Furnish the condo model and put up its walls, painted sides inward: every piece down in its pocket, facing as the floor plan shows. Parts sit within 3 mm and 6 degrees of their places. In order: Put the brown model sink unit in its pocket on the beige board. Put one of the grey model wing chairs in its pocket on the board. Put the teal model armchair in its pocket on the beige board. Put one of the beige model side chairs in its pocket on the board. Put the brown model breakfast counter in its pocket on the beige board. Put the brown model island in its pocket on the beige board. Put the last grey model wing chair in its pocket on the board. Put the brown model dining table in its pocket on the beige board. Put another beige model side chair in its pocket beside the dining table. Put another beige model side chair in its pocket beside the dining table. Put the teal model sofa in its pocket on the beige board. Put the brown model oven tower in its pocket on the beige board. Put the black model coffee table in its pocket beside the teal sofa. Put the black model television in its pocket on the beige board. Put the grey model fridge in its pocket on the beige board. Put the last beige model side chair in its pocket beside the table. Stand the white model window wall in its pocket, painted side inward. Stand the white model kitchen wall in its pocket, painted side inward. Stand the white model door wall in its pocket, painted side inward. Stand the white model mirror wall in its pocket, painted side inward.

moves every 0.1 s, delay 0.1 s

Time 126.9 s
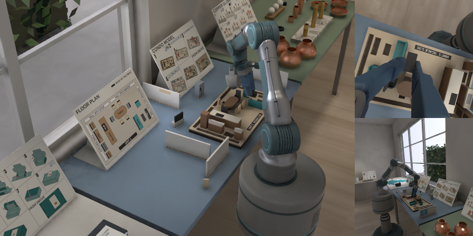C536 R587838767528595484449500414021e584725699

B492455500
B494466500
B496479500
hold
R500498498
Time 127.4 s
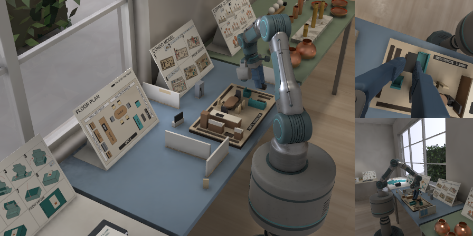C536 R601838784528595483449500414021e598725715

hold
hold
hold
hold
hold
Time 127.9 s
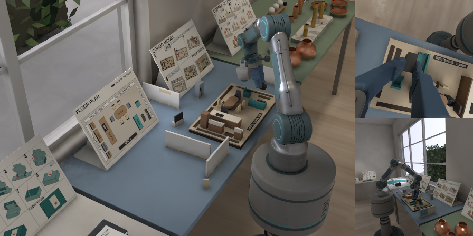C536 R601838783528595483449500414021e598725716

R502503501498500500500
R504510502496500500500
R504523503495500500500
R503533501495500500500
R502532500
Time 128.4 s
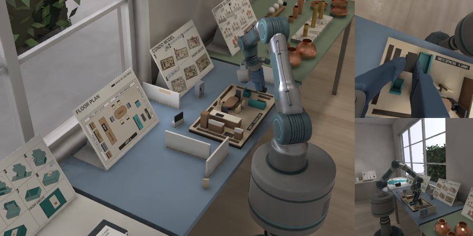C536 R602845785528593478449495414021e598730720

R501523499499500501500
R500510498
hold
R500498499500500500500
hold
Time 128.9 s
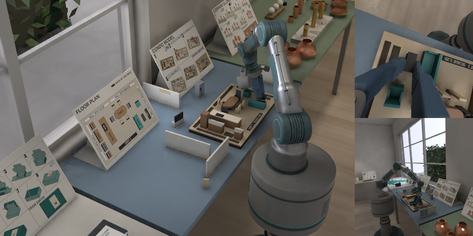C536 R602854785527593476449492414021e598736726

hold
R501503499500501500500
R501508499
R501508499
R500504499
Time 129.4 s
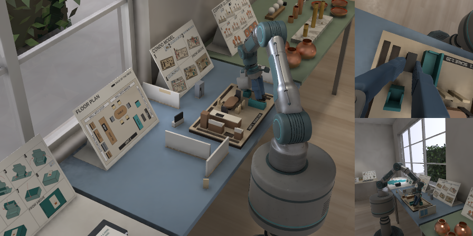C536 R602856785527593475448492415021e598737727

R500501499
R500500499
R500500501
R499500503
R499501502503500500500
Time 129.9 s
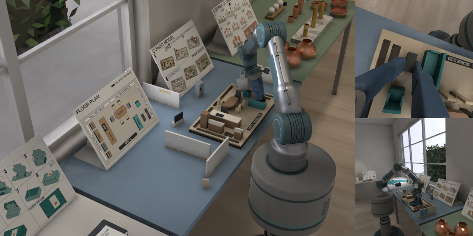C536 R602857785527593475448492415021e598738728

R500501499505500500500
R500502498507499500500
R500503497506499500500
hold
hold
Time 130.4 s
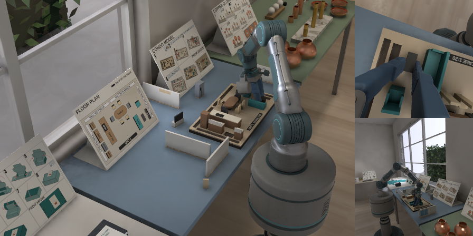C536 R602859785528595483449500414021e597736726

hold
R501500498500500500510
R501500498501500500508
hold
hold
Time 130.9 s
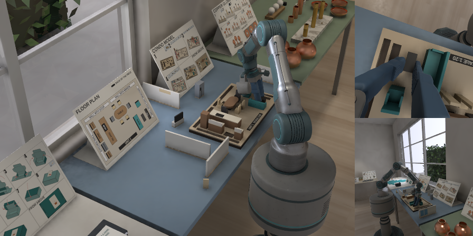C536 R602859785528595484449500414029e597735725

R500498499
hold
R500497499
R500495498
R499488498500502500500
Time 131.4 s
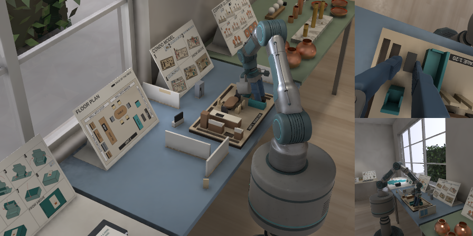C536 R602859785528595484449500414029e597735725

R498478497501504500500
R488468494503509500500
R471462488507516500500
R454464483508523500500
R445471480509526501500
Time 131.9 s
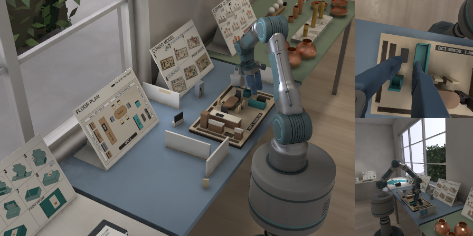C536 R594845782525596486434506425029e596728718

R441480479509527501503
R439485477508527501500
R437489476508528502500
R437492477508529502500
R437495477507529503500
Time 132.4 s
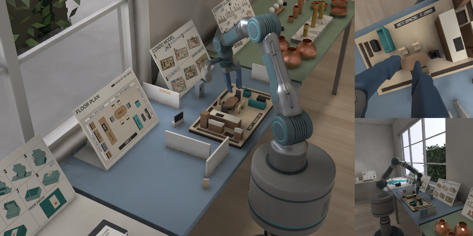C536 R561836771518598490406514468032e586721706

R437497477507529503500
R437499477507530504500
R436501476506530504500
R436504476505529504500
R436507477505528504500
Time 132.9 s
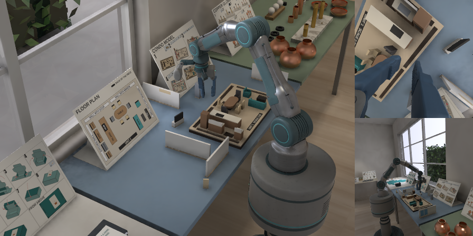C536 R528836759509599495403510523032e573721699

R438512478505527505500
R441517478504527505500
R451521482503523504500
R468523488502518504500
R484518494502511503500
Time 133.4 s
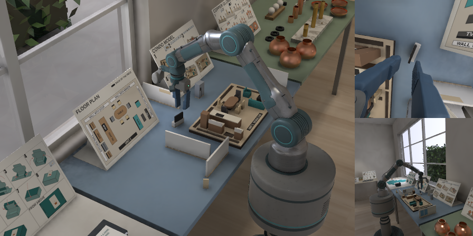C536 R498844749502600499424502564032e559728696

R495508497501505502500
hold
hold
hold
hold
hold
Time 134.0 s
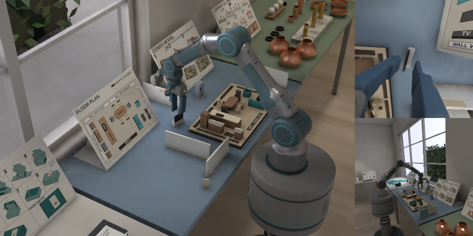C536 R496847748500600500428500570032e556730696

R501499500
hold
R501499500
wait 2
R501506498
R502515497500499501500
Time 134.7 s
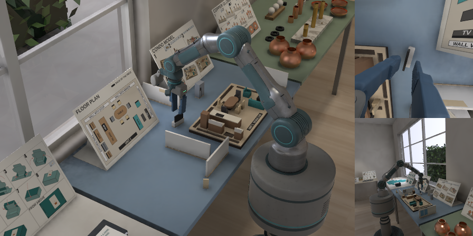C536 R496848749500600500428500570032e556730697

R502525498
R501529499
R501528498
R502522498500500500482
R502511498
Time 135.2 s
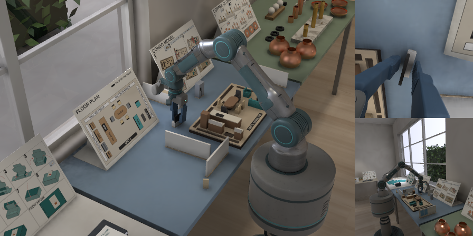C536 R496862748500600500428500569032e552736700

R501503499
hold
hold
hold
R501496499501499500494
R502486500500498500500
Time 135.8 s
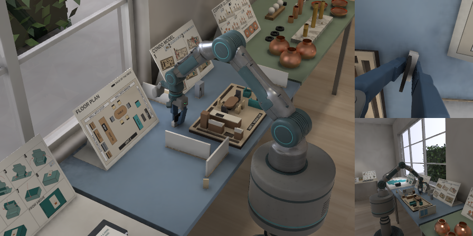C536 R497864748500600500428500569019e552737701

R504474501500496500500
R513460505500490500500
R525452509499484500500
R538454514499481500500
R547462518499479500500
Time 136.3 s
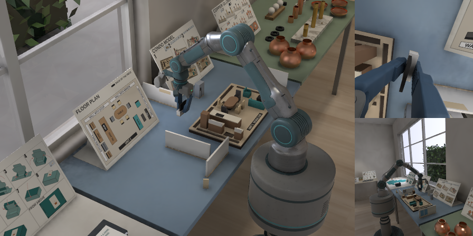C536 R504846751499600500416499555019e559728697

R552470520498477500500
R555475522498477500500
R557481522499477500500
R558485523499476500500
R559489523499475500500
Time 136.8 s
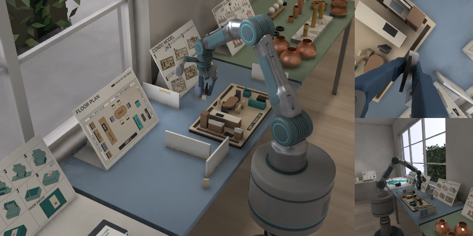C536 R532833762498600497401498515019e577718697

R560492523499475500500
R560495523499475500500
R560498523499476500500
R560502523500476500500
R560505523500476500500
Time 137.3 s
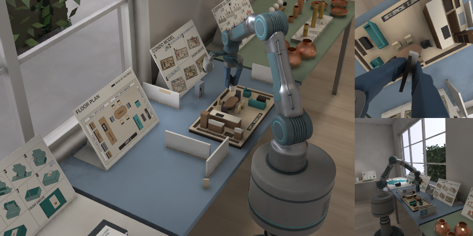C536 R564830775498600495405496470019e591716701

R559509523500476500500
R558512523499476501500
R557518522499476501500
R555523521500477501500
R549531519500479501500
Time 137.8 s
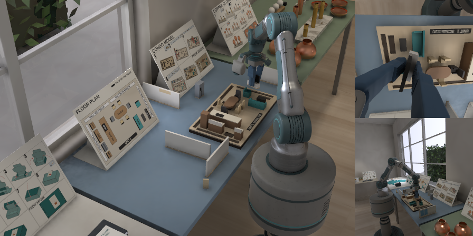C536 R594837787497600493427493432019e604721711

R541537516500481501500
R526536510500485500500
R512529504501490500500
R503516500501495499500
hold
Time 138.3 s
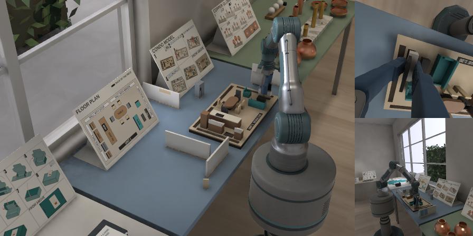C536 R609854793498600491449492415019e611731723

hold
hold
R501503499500500501500
R501506500
R501506500
R500504499
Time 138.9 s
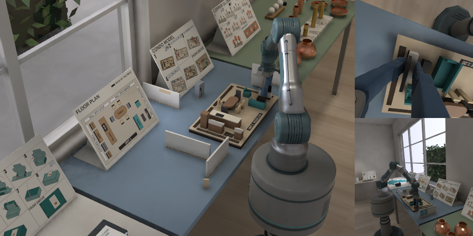C536 R610856793498600492449492414019e611733724

R500502499
hold
R500499502
R499499503501500500500
R499500501503500500500
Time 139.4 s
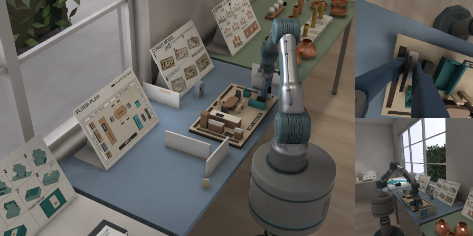C536 R610858794498600492449492414019e611734725

R500501500505500499500
R501502499506500499500
R501502498506500499500
hold
hold
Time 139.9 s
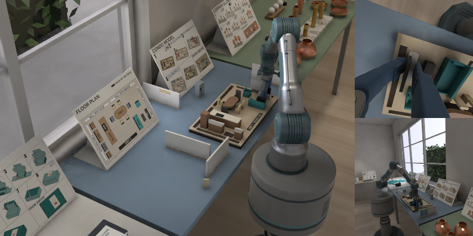C536 R609860794499600499449499414019e611732723

R500499499
hold
R500499499500500500510
R500498499500500500508
hold
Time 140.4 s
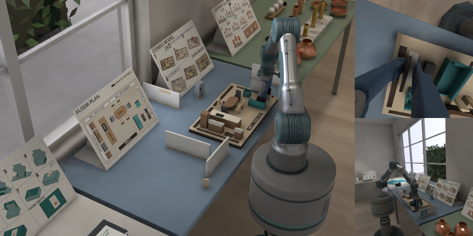C536 R609860794499600500449499414019e611732723

hold
hold
R500497498
R500493498
R500482498501498500500
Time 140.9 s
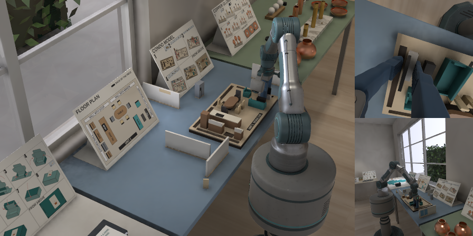C536 R609860794499600500449499414027e611731723

R499469498501495500500
R494453497500489500500
R488442498500483500500
R478438497500476500500
R469441495499471500514
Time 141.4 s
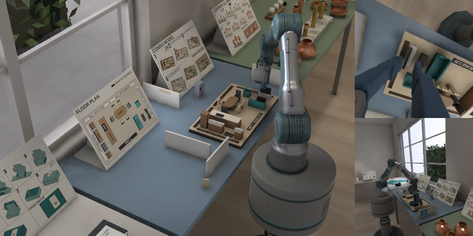C536 R607841793499600501462500407027e610723714

R457450493499467500500
R448460492500464500500
R440474491500462500500
R436487490500461500500
R436505490499461500500
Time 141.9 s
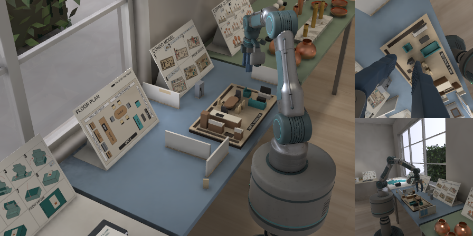C536 R586818791500600501516501401041e600716704

R440519491500463500500
R450536493500466501500
R462546493500471501500
R478544495500479501500
R491534497500488501500
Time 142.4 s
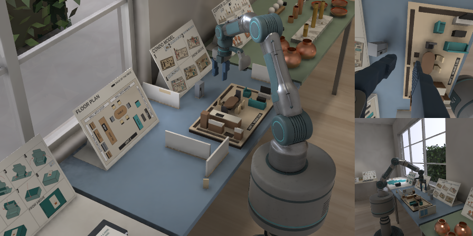C536 R556828787500600500574500433041e587722709

R499518498500495501500
hold
R500499499
hold
R499499501
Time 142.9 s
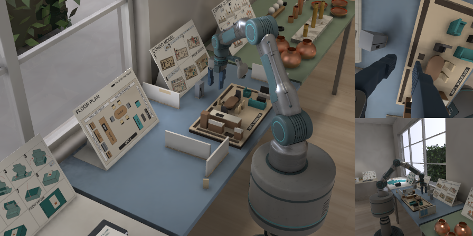C536 R551840786500600500584500446041e584726712

R491496508501502500500
R479495518501504500500
R464497530500506500500
R456501538500507500500
R462506534500507500500
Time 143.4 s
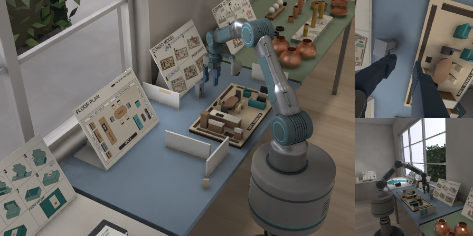C536 R543839794500600500581500442041e579732717

R473509523501505500500
R487506511
hold
hold
hold
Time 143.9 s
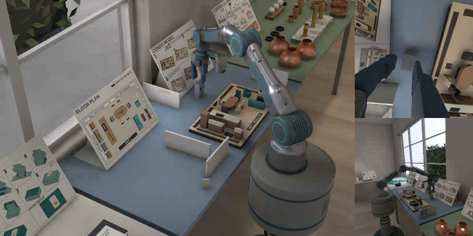C536 R531842805501600500577499436041e572747725

R500506499
R500515498500499501500
R501526498
R501531498
R500530499
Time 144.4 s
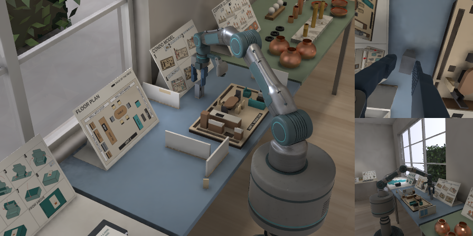C536 R531848805499600500577500437041e572749726

R499522500501500500483
R499511500
hold
hold
hold
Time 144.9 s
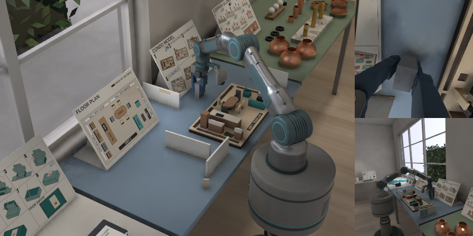C536 R530859805500600500577501437029e570753728

hold
R500496498500500500494
R500485498
R501470499
R501451499
R501438499500501501500
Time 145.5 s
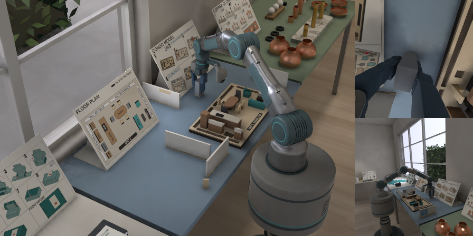C536 R530853805500600500577501437029e571750727

R500431498500506500500
R501430496499513500500
R503431492499525500500
R506433486499536500500
R508439478499543500500
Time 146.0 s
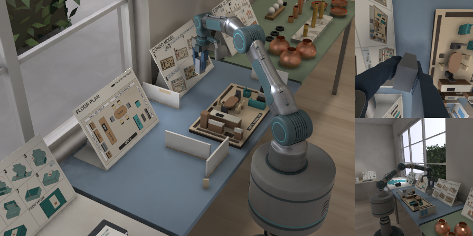C536 R531819804499600500563501423029e575739720

R509446471499546500500
R511456467499547499500
R512463464499548499500
R513471462498548499500
R514476460498547499500
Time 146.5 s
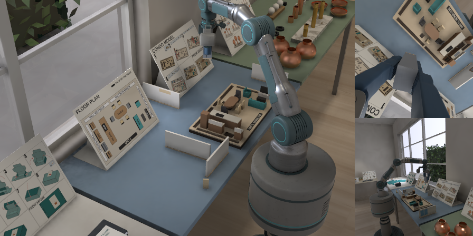C536 R536793790500600500484500401029e581722706

R514483459499547499500
R514488458499547499500
R515493458499547499500
R515497458499547499500
R515502458499548498500
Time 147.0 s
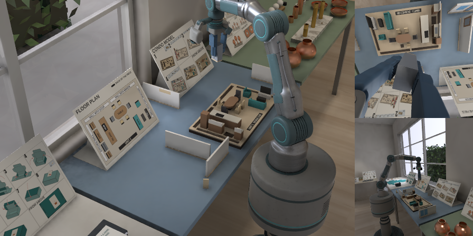C536 R543785769500600498414499449029e590709688

R514506459499548498500
R514511460499547498500
R514515460499547498500
R514521461500547498500
R513525463500547498500
